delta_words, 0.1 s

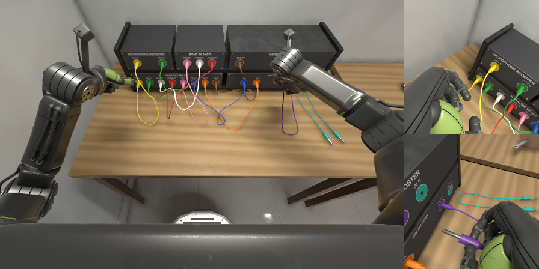R 313 481 531, -14 86 49, 99 17 0, 0, tips 19 36 106, 19 56 108, 7 45 63, -10 43 55, -22 42 50. L -237 371 434, 52 66 54, 81 -18 -56, 15, tips 17 -26 107, 17 -68 108, 6 -44 74, -10 -40 66, -21 -39 59. Base. Head 0 58. Camera 638, 0 85 52, 100 0 0

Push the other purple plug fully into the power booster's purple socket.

R right 1 down 1 away 3 tipaway 0 open 1t502523484i507473478m500501499r500501499l500500500 L up 1 tipaway 0 open 1t500501500i500500500m500500500r500500500l500500500 B500500500
